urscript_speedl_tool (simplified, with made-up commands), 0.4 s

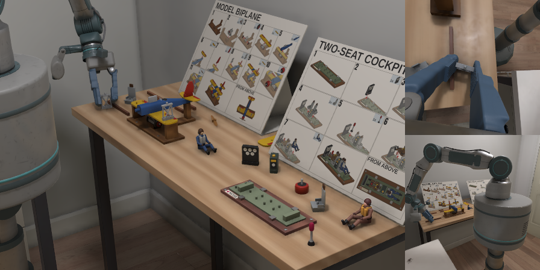R -338 698 1928, 14 85 -51, -96 -1 -28, 30. Base. Camera 726, -2 39 92, 100 4 0

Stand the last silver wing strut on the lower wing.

speedl(in_tool([0.044, -0.009, -0.050, -0.04, 0.00, 0.07]), a=5)
rq_move(182)
set_base([0.000, 0.000, 0.000])
